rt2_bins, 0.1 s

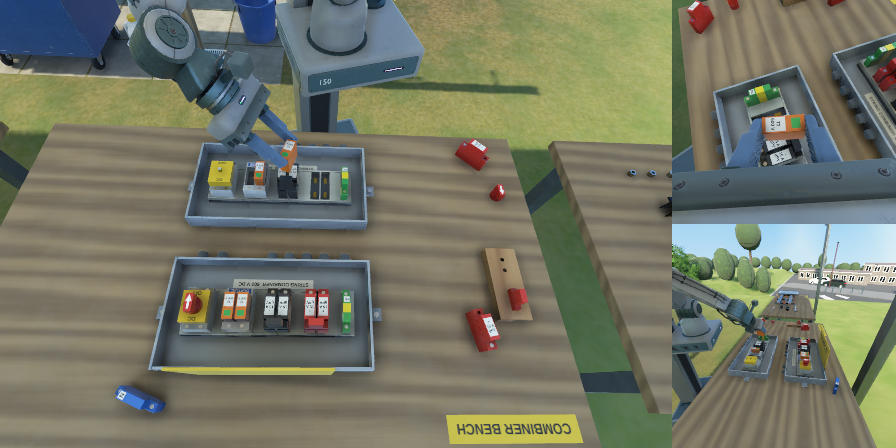R 485 -242 155, 39 59 -71, 84 -55 0, 43. Base. Camera 862 -293 606, -42 18 -89, 31 95 5

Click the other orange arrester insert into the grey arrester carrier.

0 120 113 121 128 127 140 179 128 128 128
